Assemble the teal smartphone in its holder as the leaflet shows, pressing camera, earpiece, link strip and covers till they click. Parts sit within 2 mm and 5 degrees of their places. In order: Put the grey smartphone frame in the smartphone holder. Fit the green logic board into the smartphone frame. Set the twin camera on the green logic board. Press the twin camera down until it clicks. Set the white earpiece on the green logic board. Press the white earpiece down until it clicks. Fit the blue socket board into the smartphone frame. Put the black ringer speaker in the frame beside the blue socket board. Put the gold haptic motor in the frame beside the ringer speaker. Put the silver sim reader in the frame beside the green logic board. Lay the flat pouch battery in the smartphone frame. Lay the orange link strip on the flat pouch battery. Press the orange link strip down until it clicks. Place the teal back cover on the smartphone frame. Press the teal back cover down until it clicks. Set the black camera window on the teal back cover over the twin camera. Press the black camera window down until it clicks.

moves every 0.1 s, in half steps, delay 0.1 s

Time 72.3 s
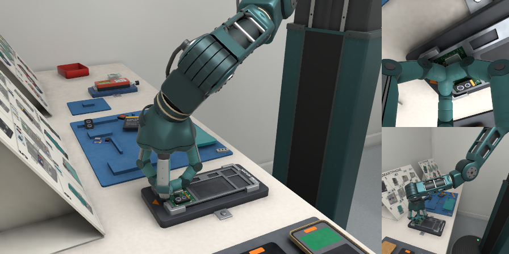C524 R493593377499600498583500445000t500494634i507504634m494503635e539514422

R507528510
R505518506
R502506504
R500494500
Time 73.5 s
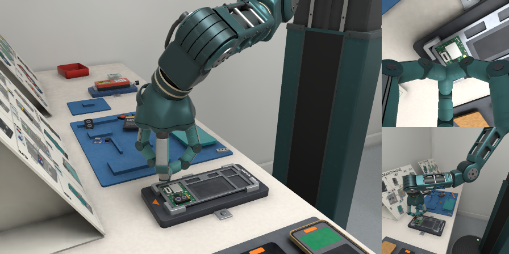C524 R493584377500600499583500445000t500494636i506504636m495503636e540516424

Rt500513489i482490482m519489481
R500496500t500509492i486492488m514492487
R500488500t500505495i491495492m509495492e499488498
R500480500t500500498i496498497m504498496e499478498
R500482500t500499499i499499498m501499498e499480498
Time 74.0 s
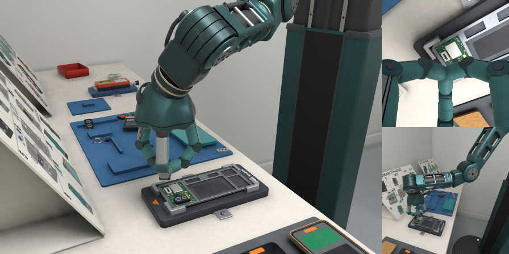C524 R493583377500600500583500445000t500493636i506504636m495503636e540515424

Rt500499499
R500500500i499499499
hold
hold
hold
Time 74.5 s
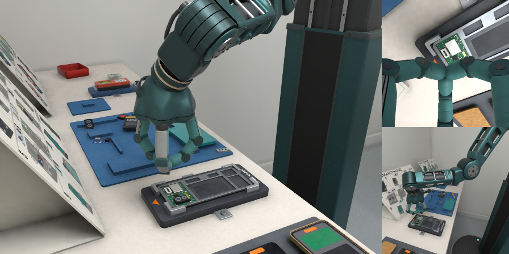C524 R493581377500600499583500445000t500491635i507504636m493504636e540513424

R491500515501498497500i499500499m501499499
R480502533501494497500t500497501i503502500m497502500
R461504561499490494500t500492501i507504501m492505501
R447506583500484491500t500491501i509505501m490506501
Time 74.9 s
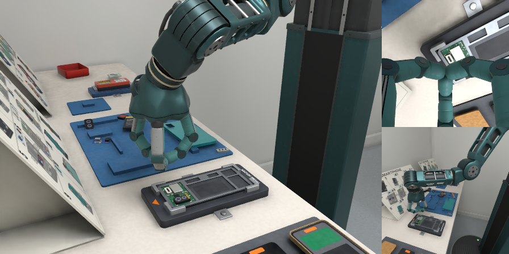C524 R489581383503600500585498448006t500488636i510506636m491505636e539514429

R438504598502480490500m493504500
R437506600501478488500i503502500
R437506598500478489500t500500499
R437506598500478489500t500501500
